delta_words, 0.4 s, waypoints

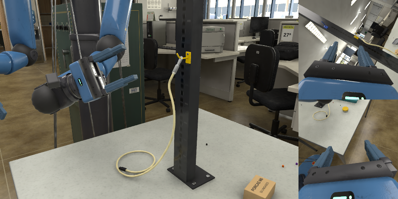R -450 248 613, 69 58 -44, -44 -16 -89, 94. L -55 98 548, 90 -41 -16, 36 89 -28, 60. Base. Camera 391, -1 32 95, 100 2 0

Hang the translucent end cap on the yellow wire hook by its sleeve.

done
